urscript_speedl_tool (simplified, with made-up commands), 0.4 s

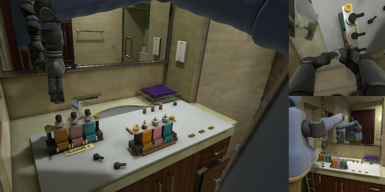R -356 330 760, -1 100 0, 29 1 -96, 10, tips 0 -16 174, 15 16 176, -15 17 176. Base. Camera 1348, 2 37 93, 100 -6 0

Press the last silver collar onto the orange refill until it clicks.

speedl(in_tool([0.234, 0.105, 0.005, -0.02, 0.01, 0.03]), a=5)
rq_move(255)
set_thumb([0.000, -0.011, 0.005])
set_index([0.000, 0.007, 0.002])
set_middle([0.000, 0.009, 0.004])
set_base([0.000, 0.000, 0.000])
